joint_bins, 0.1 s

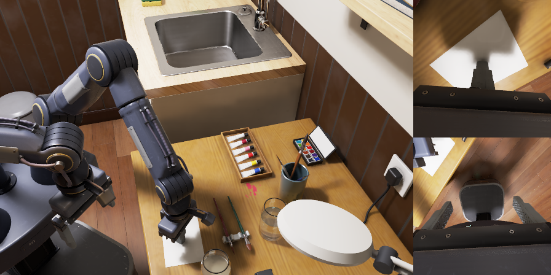R joints -40 26 -6 94 -15 72 39, 404 -29 224, 0 0 -100, 0 -100 0, 110. L joints -15 49 -9 91 -18 45 22, 512 134 13, 0 0 -100, 0 -100 0, 0. Torso joints 426. Camera 856 -296 897, -37 63 -68, 86 50 -1

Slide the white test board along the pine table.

128 128 128 128 128 128 128 255 127 122 128 128 129 134 127 0 128
